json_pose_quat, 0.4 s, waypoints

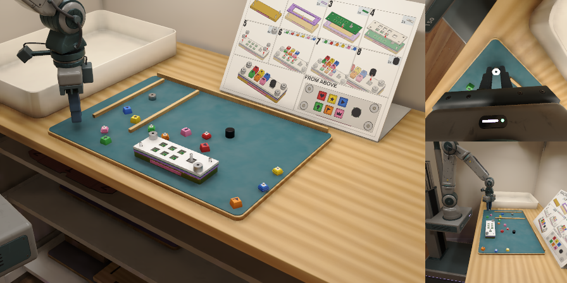R 378 37 823, -1 0 -100, 52 85 0, 17. Camera -167 -991 1428, 58 63 -52, 73 -68 0
{"arm": {"position": [0.378, 0.037, 0.823], "rotation": [0.002, -0.272, -0.962, 0.002], "gripper": 0.017}}

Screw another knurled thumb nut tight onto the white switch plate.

{"arm": {"position": [0.402, -0.044, 0.864], "rotation": [0.001, 0.053, -0.999, 0.001], "gripper": 0.014}}
